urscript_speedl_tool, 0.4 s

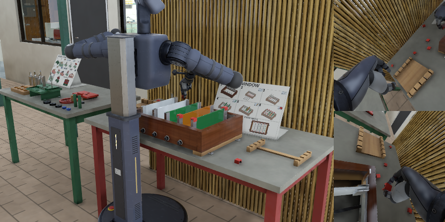R 101 528 2126, 0 100 0, -26 0 97, 8, tips 15 31 124, 15 62 125, 7 45 63, -10 43 56, -22 42 51. L -235 352 2351, 0 100 0, -86 0 -50, 20, tips 15 -22 124, 15 -72 125, 6 -43 74, -10 -40 66, -21 -39 59. Base. Camera 683, 0 28 96, 100 1 0

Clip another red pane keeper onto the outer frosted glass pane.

speedl(in_tool([0.088, -0.048, -0.079, 0.01, 0.00, -0.72]), a=5) # right
rq_move(255) # right
set_thumb([0.000, 0.000, 0.000]) # right
set_index([0.000, 0.000, 0.000]) # right
set_middle([0.000, 0.000, 0.000]) # right
set_ring([0.000, 0.000, 0.000]) # right
set_little([0.000, 0.000, 0.000]) # right
speedl(in_tool([0.000, 0.000, 0.000, 0.00, 0.00, 0.00]), a=5) # left
rq_move(200) # left
set_thumb([0.000, 0.000, 0.000]) # left
set_index([0.000, 0.000, 0.000]) # left
set_middle([0.000, 0.000, 0.000]) # left
set_ring([0.000, 0.000, 0.000]) # left
set_little([0.000, 0.000, 0.000]) # left
set_base([0.000, 0.000, 0.000])
